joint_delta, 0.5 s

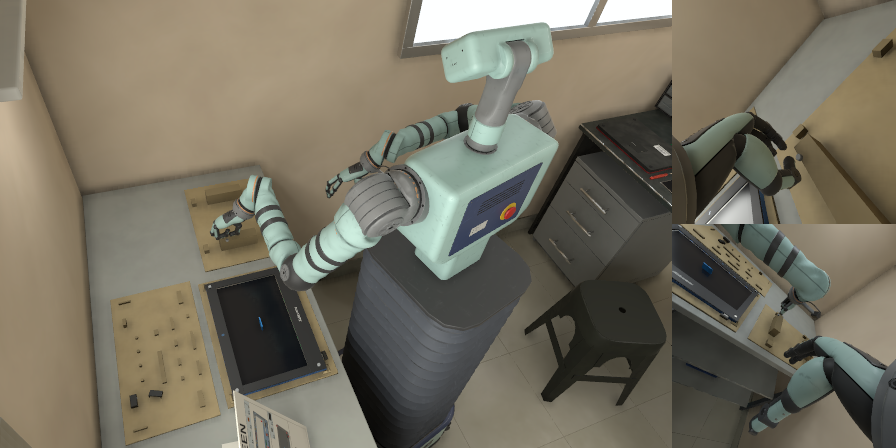R joints 50 32 -73 118 53 -73 59, 327 41 995, 2 3 -100, 53 84 3, 81, tips 13 -10 103, 18 89 104, 3 89 106. L joints 16 20 -11 85 24 -115 123, 449 370 885, 0 0 -100, -26 -96 0, 5, tips 15 -26 90, 15 -52 92, 5 -36 62. Torso joints 401. Base. Camera -448 761 2005, 51 -45 -73, -59 -80 9

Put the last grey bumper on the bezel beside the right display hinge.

R500500500500500500500500t500500500i500500500m501499501 L511509475462498534511499t500498500i500501500m500500500 B500500500
